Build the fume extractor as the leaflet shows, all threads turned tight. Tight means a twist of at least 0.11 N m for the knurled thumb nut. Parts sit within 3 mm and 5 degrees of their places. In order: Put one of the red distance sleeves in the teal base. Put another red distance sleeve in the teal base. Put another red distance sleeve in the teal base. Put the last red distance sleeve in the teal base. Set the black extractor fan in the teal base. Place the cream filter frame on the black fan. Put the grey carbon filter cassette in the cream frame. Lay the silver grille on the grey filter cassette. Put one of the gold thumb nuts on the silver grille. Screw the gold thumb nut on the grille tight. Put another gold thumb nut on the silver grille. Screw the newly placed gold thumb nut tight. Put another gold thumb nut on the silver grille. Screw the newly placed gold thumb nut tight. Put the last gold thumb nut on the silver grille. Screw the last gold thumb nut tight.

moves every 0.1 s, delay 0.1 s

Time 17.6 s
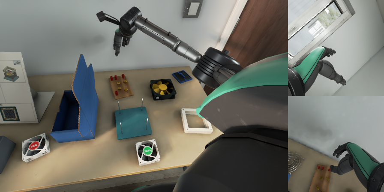C548 R467597407473596496485500599033t515521625i524569626m507569625r490540566l478539560e550561331 L353456236444485582577528557096t515512623i521394624m504394625r487393622l472396602e394553233 E461546

R500548500t500504500
R500538500t500504499i500497499m500497499r500500499
R501527499t501514497i499494498m499494498r500500497l501500498
R501513499t500502500i500499500m500499500r499500500l501500500
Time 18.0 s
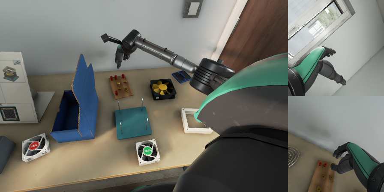C548 R467615407473596496485500599022t515528624i524564625m506566625r490540566l478539559e549567328 L353456236444486582577528557096t515512623i521394624m504394625r487393622l472396602e394553233 E461546

Ri500503501m500501501r500500501
Rt499495501l500500501
R500499500
hold
hold
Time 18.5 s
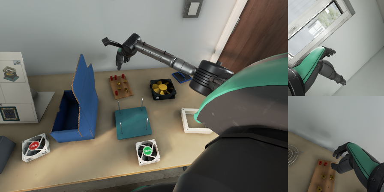C548 R467617407473596496485499599022t515528624i524566626m506565625r490540566l479539559e549568328 L353456236444486582577528557096t515512623i521394624m504394625r487393622l472396602e394553233 E461546

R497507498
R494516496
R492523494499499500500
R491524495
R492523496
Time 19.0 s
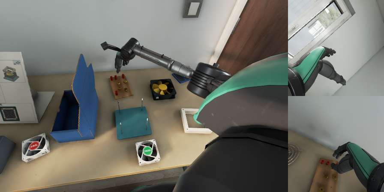C548 R465623405473596496485500599022t515528624i524566626m506565625r490540566l479539559e547570327 L353456236444486582577528557096t515512623i521394624m504394625r487393622l472396602e394553233 E461546

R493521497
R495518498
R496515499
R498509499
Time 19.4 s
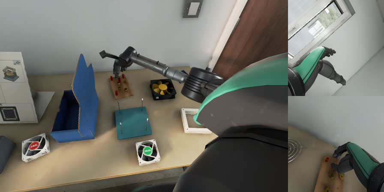C548 R462632404473596495484500599022t515528624i524566626m506565625r490540566l479539559e543573326 L353456236444486582577528557096t515512623i521394624m504394625r487393622l472396602e394553233 E461546

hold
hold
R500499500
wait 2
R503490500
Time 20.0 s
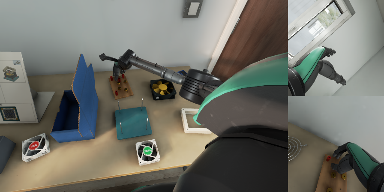C548 R462634404473596496484500599022t515528624i524566626m506565625r490540566l479539559e542574325 L353456236444486582577528557096t515512623i521394624m504394625r487393622l472396602e394553233 E461546

R506480499500499500500
R509474490500494500500e525491504
R510476477500487500500e534490502
R510484464499481500500
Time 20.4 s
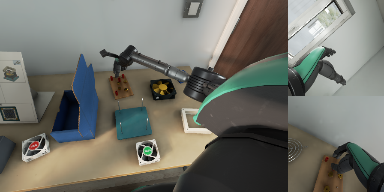C548 R464627402473596495481500598022t515528624i524566626m506565625r490540566l479539559e547572326 L353456236444486582577528557096t515512623i521394624m504394625r487393622l472396602e394553233 E461546

R509492456499477500500
R508497455499475500500
R506497458499477500500
R505497467499482500500
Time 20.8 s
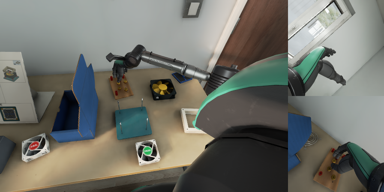C548 R468623386476596487454500589022t515528624i524566626m506565625r490540566l479539559e562569325 L353456236444485582577528557096t515512623i521394624m504394625r487393622l472396602e394553233 E461546

R503498476499487500500
R502499488499493500500
R501500495
R500500499
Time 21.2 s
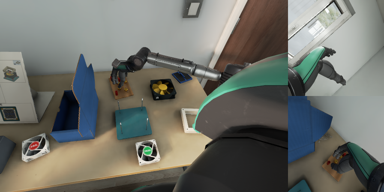C548 R469622376479596482438501578022t515528624i524566626m506565625r490540566l479539559e568566323 L353456236444485582577528557096t515512623i521394624m504394625r487393622l472396602e394553233 E461546

hold
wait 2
R498508498
R497516496500499501500
R496521495
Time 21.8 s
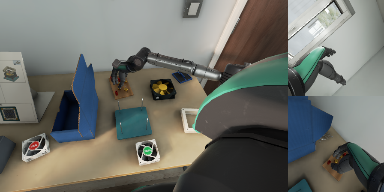C548 R469623375479596482437501578022t515528624i524566626m506565625r490540566l479539559e568567323 L353456236444485582577528557096t515512623i521394624m504394625r487393622l472396602e394553233 E461546

R496520496
R496518496
R497515497
R498508499
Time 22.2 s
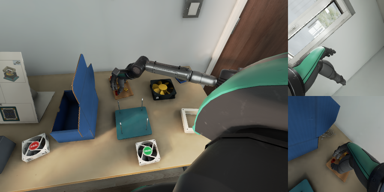C548 R467631373478596481437501577022t515528624i524566626m506565625r490540566l479539559e566570322 L353457236444486582577528557096t515512623i521394624m504394625r487393622l472396602e394553233 E461546

R499503499
hold
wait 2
R501500501t500505500i500494500m500495500
hold
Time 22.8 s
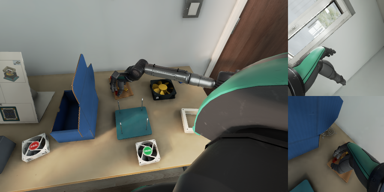C548 R467634373478596482437500577022t515528624i524566626m506565625r490540566l479539559e565571322 L353456236444486582577528557096t515512623i521394624m504394625r487393622l472396602e394553233 E461546

Ri500494500m500495500
Rt500504500i500494500m500495500
Ri500494500m500495500
Rt500504500i500493499m500494499
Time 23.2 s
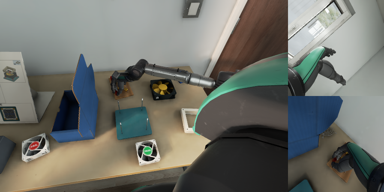C548 R467634373478596482437500577010t515533624i524559626m506559626r490540566l479539559e565571322 L353457236444486582577528557096t515512623i521394624m504394625r487393622l472396602e394553233 E461546

Rt500499500m500497499
Rt500505499i499498499r500500499
Rt501510497i499497499m500498499r500500497l500500497
Rt501511497m500498499l501500497
